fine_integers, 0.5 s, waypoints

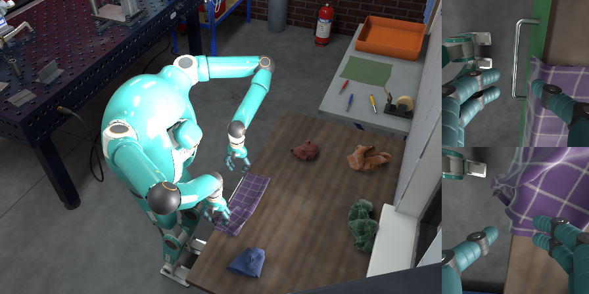R 330 -158 816, 1 0 -100, 98 17 1, 39, tips 0 -29 146, 12 27 146, -12 27 147. L 295 134 812, 0 0 -100, 100 0 0, 35, tips 0 27 146, 12 -26 147, -12 -26 147. Base. Camera 769 -917 2078, -33 63 -70, 90 43 -4
32983,-15768,81626,20165,24017,45,3899,0,-2872,14564,1151,2730,14646,-1152,2744,14668,29529,13387,81243,-22227,-22189,-59,3535,0,2685,14594,1152,-2561,14699,-1151,-2560,14689,0,0,0

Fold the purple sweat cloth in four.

32265,-16277,86797,20148,24029,37,3976,0,-2913,14560,1151,2777,14640,-1152,2794,14662,28879,14465,86207,-22237,-22212,-86,3619,0,2730,14591,1151,-2614,14694,-1151,-2613,14684,19,-16,1
